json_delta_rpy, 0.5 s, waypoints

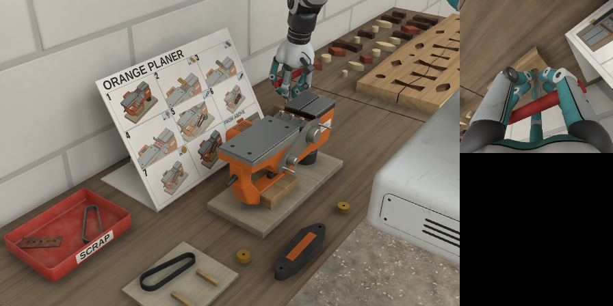R 659 -397 93, 12 0 -99, 99 -3 12, 22, tips 0 -19 147, 18 -6 147, 12 16 147, -11 14 147, -18 -6 147. Base. Camera -1 673 698, 53 -65 -54, -78 -63 0

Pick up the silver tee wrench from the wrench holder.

{"arm": {"position": {"x": 0.1, "y": -0.2, "z": -0.1}, "grip": 0.00, "thumb": {"thumb_x": 0.0, "thumb_y": 9.7, "thumb_z": 0.1}, "index": {"index_x": -10.9, "index_y": 3.6, "index_z": -0.7}, "middle": {"middle_x": -5.4, "middle_y": -8.5, "middle_z": -0.8}, "ring": {"ring_x": 6.6, "ring_y": -8.8, "ring_z": -0.6}, "little": {"little_x": 10.8, "little_y": 3.7, "little_z": -0.7}}, "base": {"forward": 0.1, "left": 0.0, "turn_left": 0.0}}
